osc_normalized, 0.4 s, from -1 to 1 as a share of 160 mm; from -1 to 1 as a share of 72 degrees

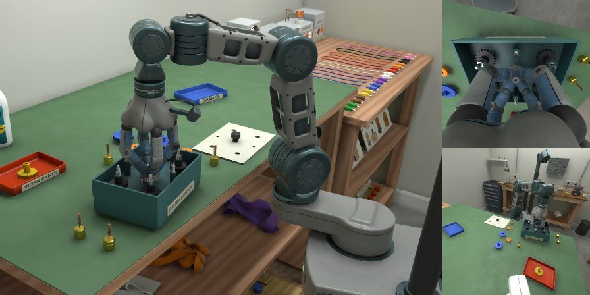R 512 171 1139, 0 0 -100, 79 61 1, 6, tips 0 -13 155, 12 0 157, 0 12 156, -13 0 156. Base. Camera 150 1064 1653, 21 -87 -44, -97 -26 5

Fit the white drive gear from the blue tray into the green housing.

[0.000, -0.001, -0.064, 0.000, 0.000, 0.000, 1.00, 0.000, 0.000, 0.000, 0.000, 0.000, 0.000, 0.000, 0.000, 0.000, 0.000, 0.000, 0.000, 0.000, 0.000, 0.000]
